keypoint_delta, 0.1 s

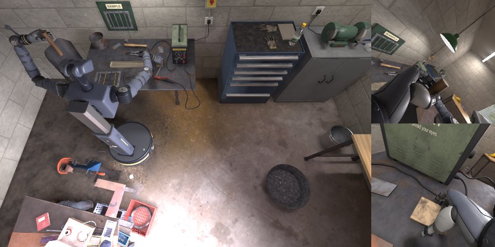R -297 1464 1392, -1 95 31, 100 0 5, 55, tips 15 -1 126, 15 95 126, 6 44 64, -10 43 57, -22 41 52. L -968 861 1050, 92 0 -40, -40 0 -92, 21, tips 15 -28 124, 20 -65 125, 4 -65 126, -13 -65 122, -28 -60 109. Base. Camera 2280, -1 91 41, 100 1 0

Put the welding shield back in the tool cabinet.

R500500500489500499512500500t500492498i500509499m500499507r500497506l501499503 L500499499507500515495500487t504465485i500521492m501509496r500506498l500500500 B500500500
